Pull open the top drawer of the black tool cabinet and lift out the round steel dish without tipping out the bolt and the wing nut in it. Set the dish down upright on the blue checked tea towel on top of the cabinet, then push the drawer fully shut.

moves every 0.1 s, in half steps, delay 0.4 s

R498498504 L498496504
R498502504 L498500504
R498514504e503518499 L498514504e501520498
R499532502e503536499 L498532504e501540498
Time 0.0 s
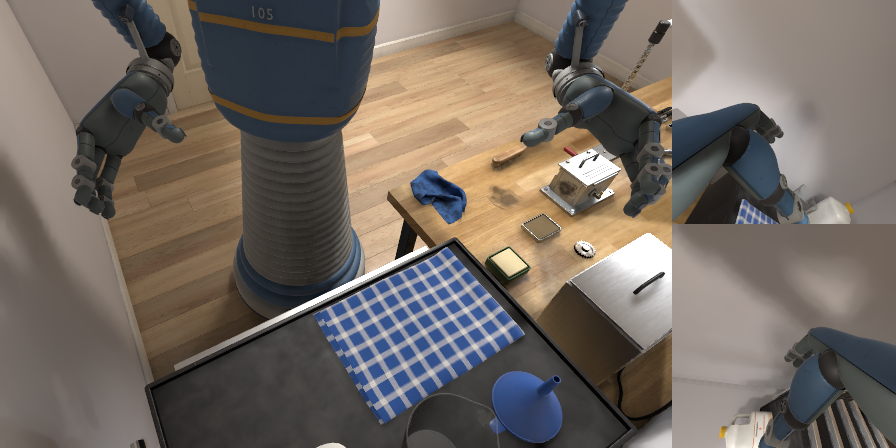C550 R415623386552503415421540453153t526483696i537667699m507668700r478668694e378515448 L604611383436512424424501564154t526517696i537333699m507332700r478331694e605507444

R499550502e504554497 L498550504e504558497
R499558502e504564493 L498556504e510564498
R498554504e503560495 L498552504e507560499
R498550504e502556496 L498548504e503556499
R497548505e501552498 L498546504e501554498
R497544505e502548501 L498542504e499550497
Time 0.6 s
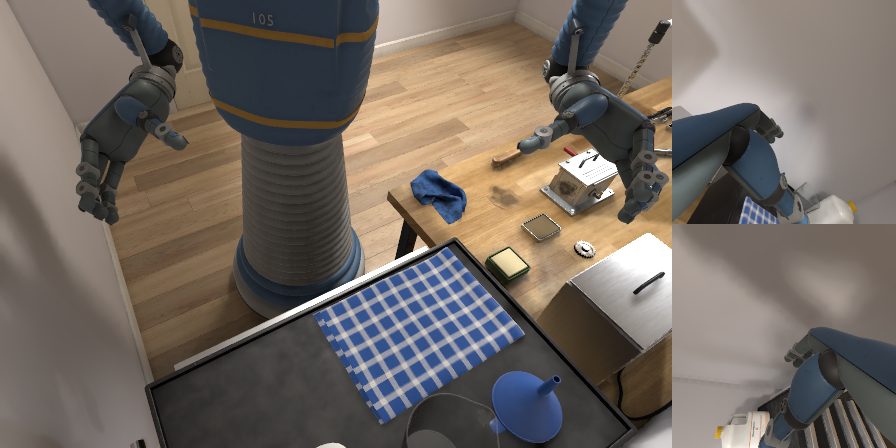C550 R415628386552504415421540453153t526483696i537667699m507668700r478668694e378520448 L604616383436512424424501564154t526517696i537333699m507332700r478331694e605513444

R498544504e502546501 L498542504e499550497
R499536502e502538505 L498534504e494542499
Re501524507 L498520504e492528498
R498506504
hold
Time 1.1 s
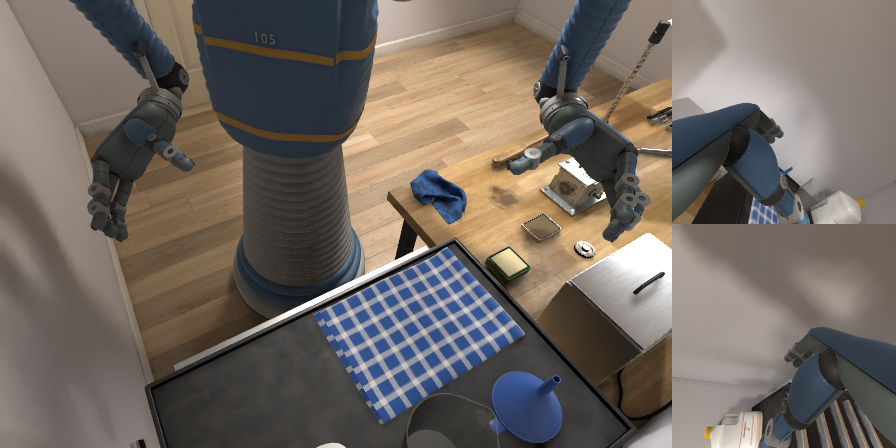C550 R415641386552503415421540453153t526483696i537667699m507668700r478668694e378532447 L604628383436512424424501564154t526517696i537333699m507332700r478331694e606525444

hold
hold
hold
R503508495501492503500t500502501i500498501m500498500r500498500 L499498502
R509518487501484507500t500510502i500490501m500489500r500489500
